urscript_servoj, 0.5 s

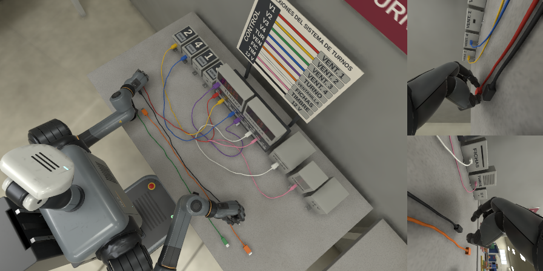R joints -19 30 -31 125 -49 -86 37, 397 -329 871, 2 -70 -71, 96 -20 22, 18, tips 17 23 123, 26 70 125, 6 44 75, -13 40 67. L joints -27 16 0 115 -38 -42 17, 437 467 836, 18 68 -71, -97 -1 -26, 5, tips 15 -32 122, 25 -64 124, 6 -44 74, -13 -40 66. Torso joints 663. Base. Camera 289 -247 1982, 18 24 -95, 80 -60 0
servoj([-0.3389, 0.5245, -0.5440, 2.1873, -0.8605, -1.5040, 0.6531]) # right
rq_move(208) # right
set_thumb([0.017, 0.023, 0.123]) # right
set_index([0.026, 0.070, 0.125]) # right
set_middle([0.006, 0.044, 0.075]) # right
set_ring([-0.013, 0.040, 0.067]) # right
servoj([-0.4679, 0.2842, -0.0048, 2.0025, -0.6664, -0.7260, 0.2951]) # left
rq_move(242) # left
set_thumb([0.015, -0.032, 0.122]) # left
set_index([0.025, -0.064, 0.124]) # left
set_middle([0.006, -0.044, 0.074]) # left
set_ring([-0.013, -0.040, 0.066]) # left
set_torso([0.663])
set_base([0.000, 0.000, 0.0000])

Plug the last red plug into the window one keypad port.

servoj([-0.3373, 0.5238, -0.5443, 2.1871, -0.8602, -1.5050, 0.6517]) # right
set_ring([-0.013, 0.040, 0.066]) # right
servoj([-0.4687, 0.2831, -0.0044, 1.9967, -0.6651, -0.7222, 0.2980]) # left
rq_move(255) # left
set_thumb([0.019, -0.054, 0.115]) # left
set_index([0.023, -0.041, 0.116]) # left
set_middle([0.006, -0.044, 0.069]) # left
set_ring([-0.013, -0.040, 0.061]) # left
set_base([0.000, 0.000, -0.0001])
